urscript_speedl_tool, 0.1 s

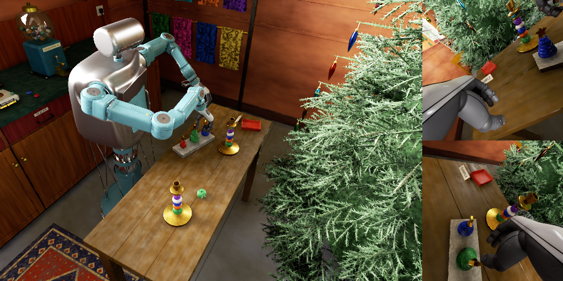R -2 876 1152, -34 94 2, 94 34 -4, 26, tips 17 27 124, 23 68 126, 7 68 125. L 1 906 1453, 0 100 0, -98 0 21, 30, tips 15 -24 124, 24 -69 126, 6 -69 125. Base. Camera 1010, 4 64 77, 100 -6 0

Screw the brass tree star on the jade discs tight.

speedl(in_tool([-0.004, -0.066, 0.026, 0.00, 0.00, 0.00]), a=5) # right
rq_move(184) # right
set_thumb([0.000, 0.000, 0.000]) # right
set_index([0.000, 0.000, 0.000]) # right
set_middle([0.000, 0.000, 0.000]) # right
speedl(in_tool([0.000, 0.000, 0.000, 0.00, 0.00, 0.00]), a=5) # left
rq_move(176) # left
set_thumb([0.000, 0.000, 0.000]) # left
set_index([0.000, 0.000, 0.000]) # left
set_middle([0.000, 0.000, 0.000]) # left
set_base([0.000, 0.000, 0.00])
